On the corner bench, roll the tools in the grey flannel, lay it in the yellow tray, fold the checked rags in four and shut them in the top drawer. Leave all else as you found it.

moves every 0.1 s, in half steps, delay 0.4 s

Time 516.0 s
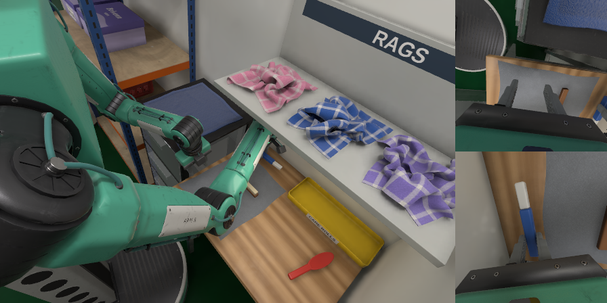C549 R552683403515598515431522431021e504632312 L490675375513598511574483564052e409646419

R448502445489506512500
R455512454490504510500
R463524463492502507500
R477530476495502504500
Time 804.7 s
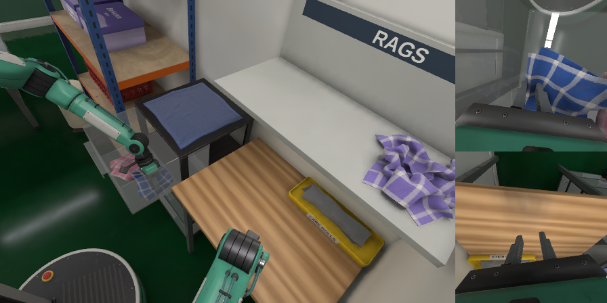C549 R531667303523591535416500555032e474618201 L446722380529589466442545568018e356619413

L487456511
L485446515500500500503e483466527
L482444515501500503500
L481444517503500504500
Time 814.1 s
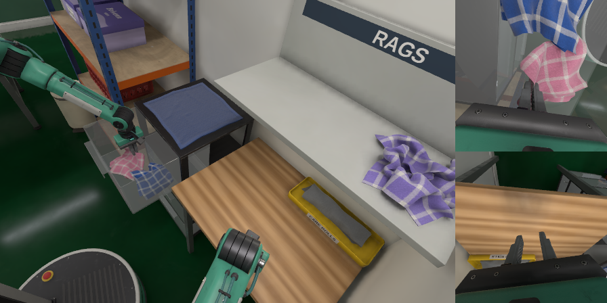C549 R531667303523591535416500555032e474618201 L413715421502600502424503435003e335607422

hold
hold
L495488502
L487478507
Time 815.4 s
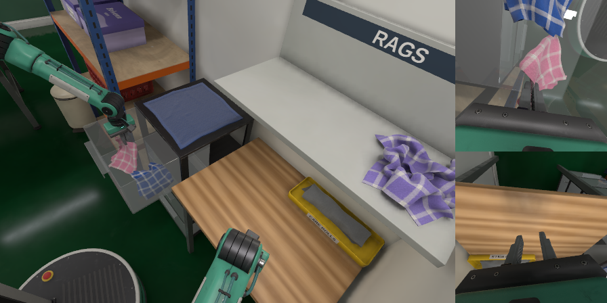C549 R531667303523591535416500555032e474618201 L406702424502600502424503435003e327595427

L497450496497500501500
L500450496
L503452495
L503452495
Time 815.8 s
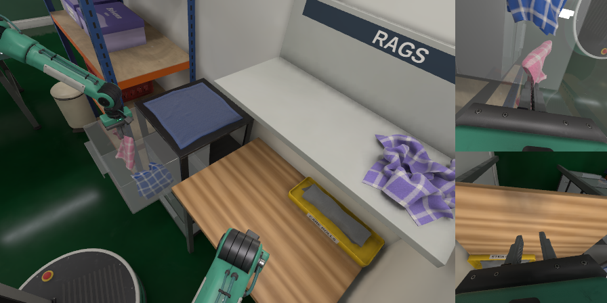C549 R531667303523591535416500555032e474618201 L404693425500600501424501435003e324589429

L502452496
L500462496
L500472496
hold
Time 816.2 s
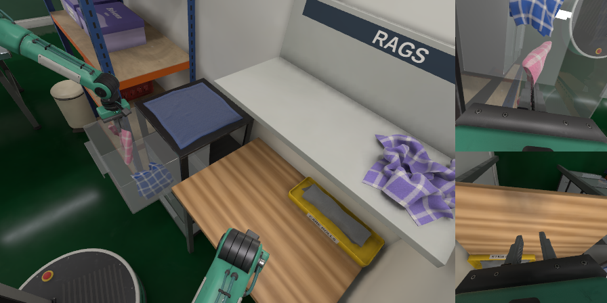C549 R531667303523591535416500555032e474618201 L404682424500600500424500435003e322584430

hold
L499498497
hold
hold
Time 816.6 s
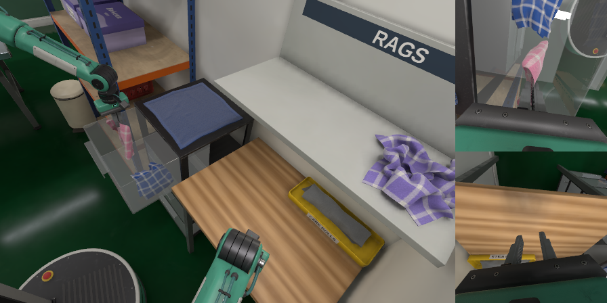C549 R531667303523591535416500555032e474618201 L405674424500600500424500435003e321580431

hold
hold
hold
hold
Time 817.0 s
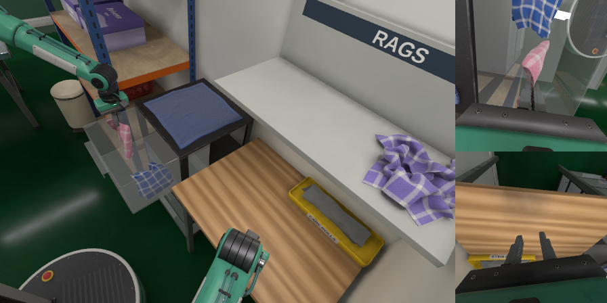C549 R531667303523591535416500555032e474618201 L405674424500600499424500435003e321580431

hold
hold
hold
hold
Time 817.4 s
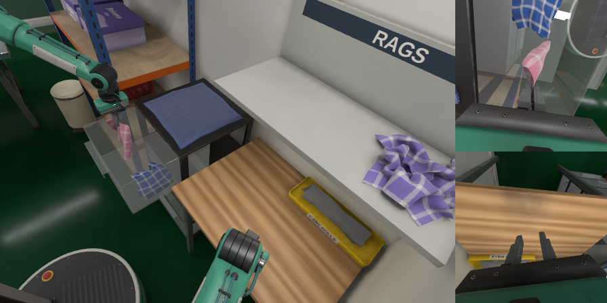C549 R531667303523591535416500555032e474618201 L405674424500600500424500435003e321580431

hold
hold
hold
hold
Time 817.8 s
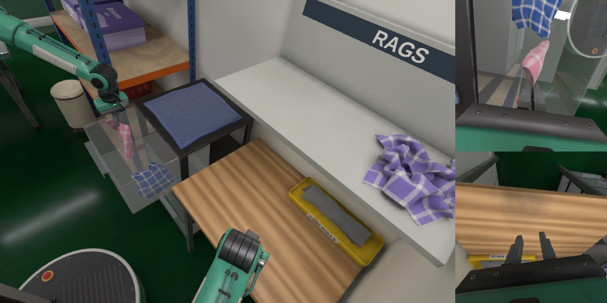C549 R531667303523591535416500555032e474618201 L405674424500600500424500435003e321580431

hold
hold
L498498499502508501500
L498498499502516501500
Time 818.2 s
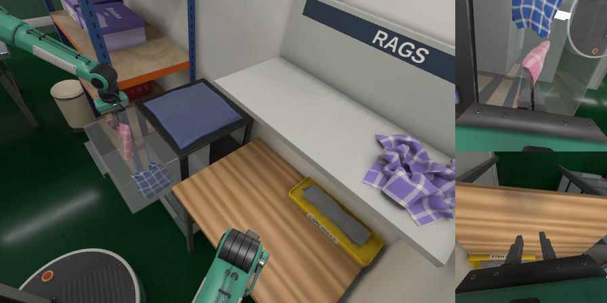C549 R531667303523591535416500555032e474618201 L405674424500600500424500435003e321580431

L498498499500522500500
L498498499500528500500
L497498501502530501500
L497500501502530501500
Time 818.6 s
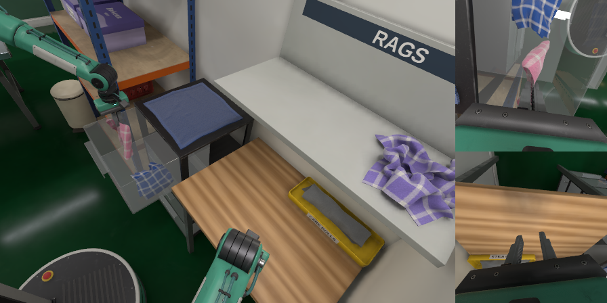C549 R531667303523591535416500555032e474618201 L405674424500600500423500436003e321580431

L499500502501532503500
L499498502501532503500
L499498502500530500500
L497498501500530500500
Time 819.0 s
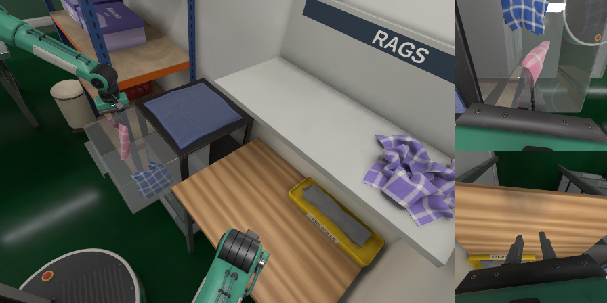C549 R531667303523591535416500555032e474618201 L405674424499600501412500452003e321579431

L497500501502530501500
L497500501502532501500e507496504
L497500501502532501500
L497500501499530502500
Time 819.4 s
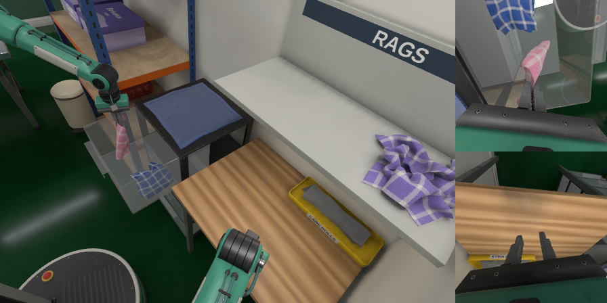C549 R531667303523591535416500555032e474618201 L405674425498600501404499472003e321580431

L497502501499530502500
L497502501501530503500
L497502501501530503500
L497504501501530503500
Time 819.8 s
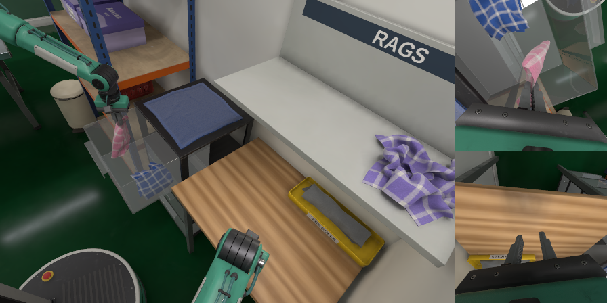C549 R531667303523591535416500555032e474618201 L404675426498600502400498495003e322579432

L496504503501532503500
L496504503501532503500
L497504501501530503500
L497506501501530503500
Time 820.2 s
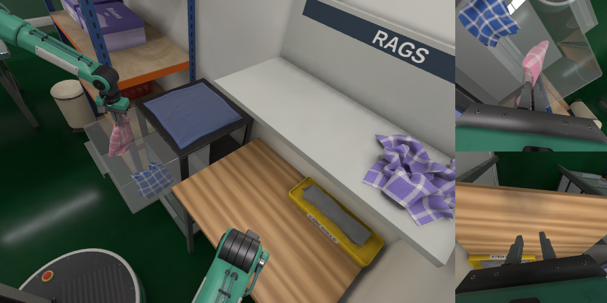C549 R531667303523591535416500555032e474618201 L404676426497600503401496516003e322579432

L496506503499530502500
L496506503499530502500
L496504503501530503500
L497506501501532503500
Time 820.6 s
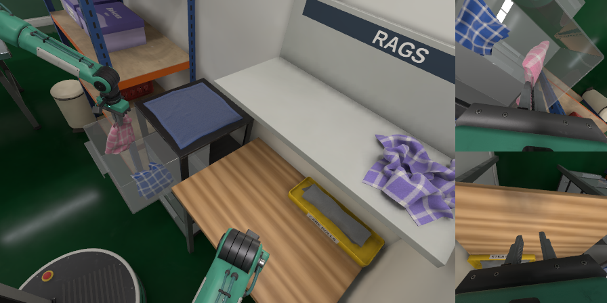C549 R531667303523591535416500555032e474618201 L403677427496600504408494538003e323580432

L496506503501532503500
L496506503501530503500
L497502501502524501500
L498502499500516500500
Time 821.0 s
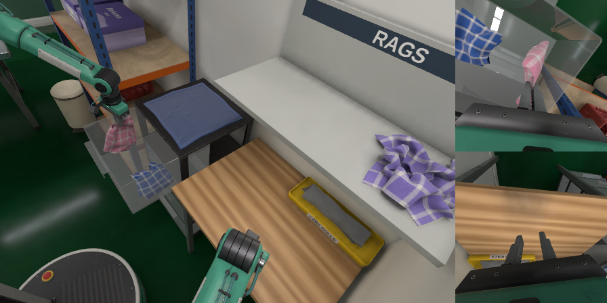C549 R531667303523591535416500555032e474618201 L403679428495600505418493557003e324580432

L498500499500508500500
hold
hold
hold
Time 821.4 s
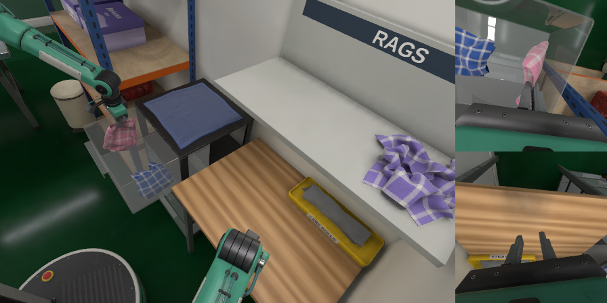C549 R531667303523591535416500555032e474618201 L403680429494600506432491573003e324581432

hold
L495506502498500499500
L493516505496500498500
L494526503496500495500
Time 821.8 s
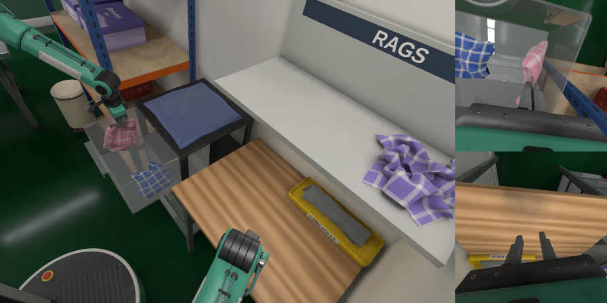C549 R531667303523591535416500555032e474618201 L403681429495600507435492575003e324581432

L503528495496500495500
L511528483496500495500
L519526474496500495500
L523526471494502494500
L523526471494502494500
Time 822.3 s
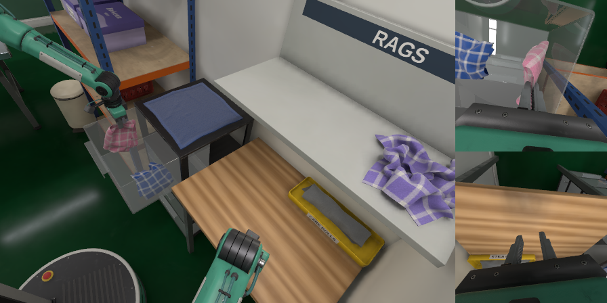C549 R531667303523591535416500555032e474618201 L402684430496600504435494575003e324582431

L521528470492500493500
L521528470493500492500
L522528473493500492500
L522528473492500493500
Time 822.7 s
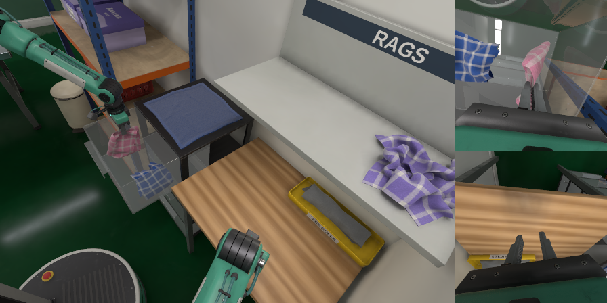C549 R531667303523591535416500555032e474618201 L405690426499600501435499576003e326586430

L522530473490500492500e520524493
L520530472491500491500
L519530474490500490500
L519532474490500490500
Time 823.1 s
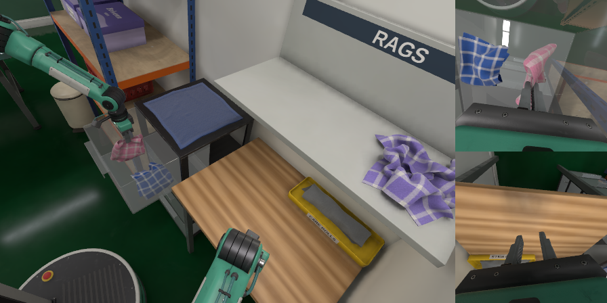C549 R531667303523591535416500555032e474618201 L410697420504600495435506576003e329592429

L520532477490500490500
L520532477490500490500
L518532476488500489500
L517534477488500489500
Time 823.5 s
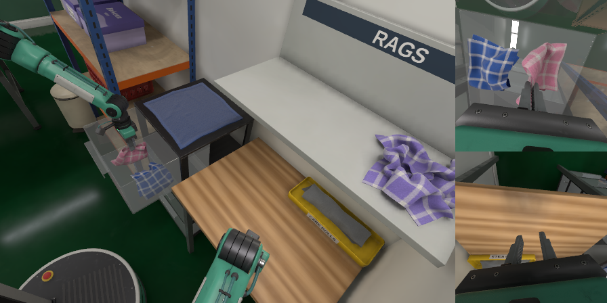C549 R531667303523591535416500555032e474618201 L414703415510599488436515575003e332597427

L517534477488500489500
L516532479490500490500
L510526482492500493500
L507518488494500494500
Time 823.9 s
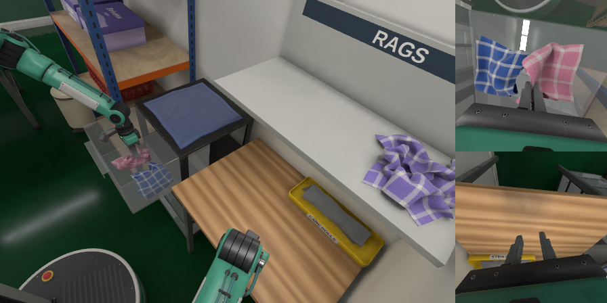C549 R531667303523591535416500555032e474618201 L419711410517597480437526573003e334603424

L503508495
hold
L501498498
hold
